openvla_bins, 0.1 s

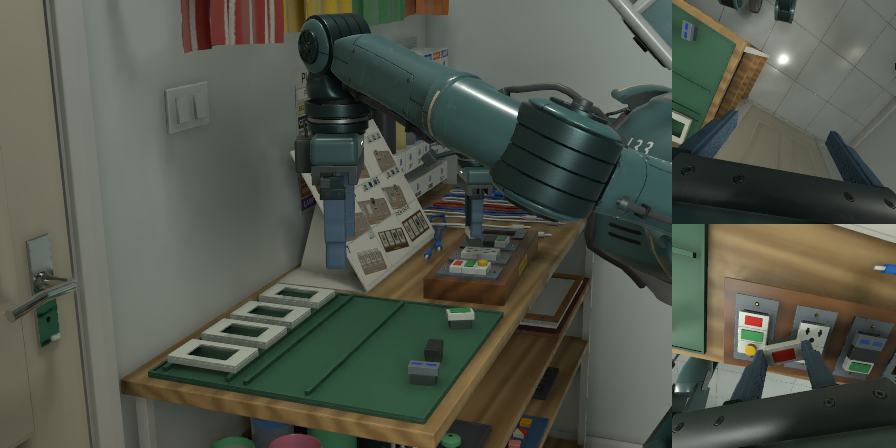R 260 6 1751, 2 97 24, -5 -24 97, 43. L 6 18 1001, 3 97 26, -9 26 -96, 110. Base. Camera 1396, -3 -97 -26

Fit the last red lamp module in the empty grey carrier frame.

138 122 148 129 138 131 77 128 128 128 128 128 128 255 128 128 128
